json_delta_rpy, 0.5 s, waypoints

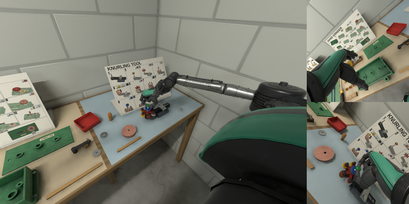R 504 -350 950, 2 1 -100, 93 37 3, 2, tips 17 35 106, 18 59 109, 6 45 63, -10 43 56, -22 41 51. L 439 263 1102, 0 0 -100, -100 0 0, 96, tips 15 12 123, 21 -106 124, 4 -106 125, -13 -107 122, -28 -104 102. Base. Head -38 34. Camera 102 -55 1367, 61 -50 -61, -61 -79 4

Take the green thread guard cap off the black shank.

{"right": {"position": {"x": -0.5, "y": 0.9, "z": 19.8}, "rotation": {"roll": -0.3, "pitch": -0.1, "yaw": 0.0}, "grip": 0.00, "thumb": {"thumb_x": 3.4, "thumb_y": 24.9, "thumb_z": -17.5}, "index": {"index_x": 7.0, "index_y": -27.1, "index_z": -22.1}, "middle": {"middle_x": 0.0, "middle_y": 0.2, "middle_z": 0.7}, "ring": {"ring_x": -0.1, "ring_y": -0.6, "ring_z": 0.4}, "little": {"little_x": 0.6, "little_y": 0.2, "little_z": 0.7}}, "left": {"position": {"x": -0.3, "y": 0.3, "z": -0.2}}, "base": {"forward": 0.1, "left": 0.2, "turn_left": 0.0}, "head": {"pan": 0.2, "tilt": 0.0}}
